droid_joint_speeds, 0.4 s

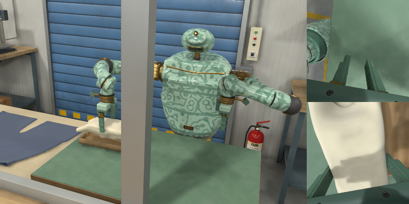R joints 114 45 -101 83 -115 110 89, 566 -292 139, -1 0 -100, -100 -4 1, 98. L joints 93 55 -67 136 -129 132 124, 355 208 143, 0 0 -100, 100 0 0, 30. Torso joints 271. Base. Camera 1675 327 745, -88 -32 -36, -35 94 4

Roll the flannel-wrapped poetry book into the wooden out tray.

[-0.16, 0.22, 0.03, 0.42, -0.07, -0.17, 0.29, 0.20, 0.00, 0.00, 0.00, 0.00, 0.00, 0.00, 0.00, 0.73, 0.000, 0.000, 0.000, 0.000]
